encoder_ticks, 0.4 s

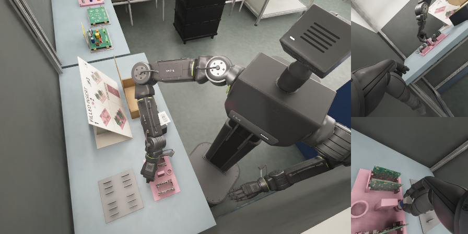R joints 52 63 -93 111 23 -36 58, 447 -221 918, 1 1 -100, 92 39 1, 11, tips 12 26 104, 20 49 106, 5 50 105, -9 35 47, -18 35 43. L joints -50 33 -16 125 30 -3 -20, 241 130 904, 37 -28 -88, -75 47 -47, 81, tips 13 10 103, 18 -89 104, 3 -90 105, -11 -90 102, -24 -88 86. Torso joints 881. Base. Camera 577 -49 1839, -43 -28 -86, -63 77 7
2645,2761,985,3312,2313,1639,2703,11,12,26,104,20,49,106,5,50,105,-9,35,47,-18,35,43,1483,2428,1866,3466,2386,2012,1820,81,13,10,103,18,-89,104,3,-90,105,-11,-90,102,-24,-88,86,881,0,0,2048

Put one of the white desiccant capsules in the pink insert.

2618,2745,991,3278,2285,1666,2717,0,14,38,101,18,41,103,5,45,103,-9,35,47,-18,34,43,1483,2428,1866,3466,2386,2012,1820,81,13,10,103,18,-89,104,3,-90,105,-11,-90,102,-24,-88,86,881,0,0,2048
